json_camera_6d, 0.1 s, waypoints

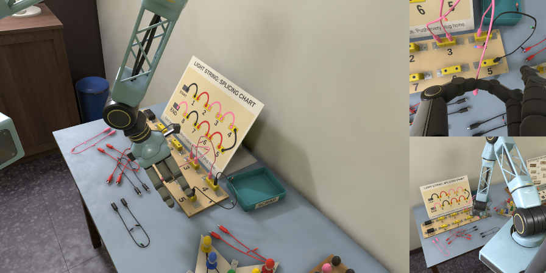R -107 116 921, 35 67 65, 35 55 -76, 0, tips 0 -13 159, 30 99 175, 0 6 161, -30 98 175. Base. Camera 751, 9 -79 -61
{"arm": {"position": [-0.107, 0.116, 0.921], "rotation": [0.870, -0.491, 0.039, 0.345, 0.552, -0.759], "gripper": 0.000, "thumb": [0.000, -0.013, 0.159], "index": [0.030, 0.099, 0.175], "middle": [0.000, 0.006, 0.161], "ring": [-0.030, 0.098, 0.175]}, "base": [0.000, 0.000, 0.000]}

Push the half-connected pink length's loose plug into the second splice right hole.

{"arm": {"position": [-0.136, 0.100, 0.922], "rotation": [0.858, -0.511, -0.057, 0.242, 0.499, -0.832], "gripper": 0.000, "thumb": [0.000, -0.002, 0.152], "index": [0.030, 0.098, 0.175], "middle": [0.000, -0.011, 0.150], "ring": [-0.030, 0.096, 0.176]}, "base": [0.001, 0.000, 0.000]}
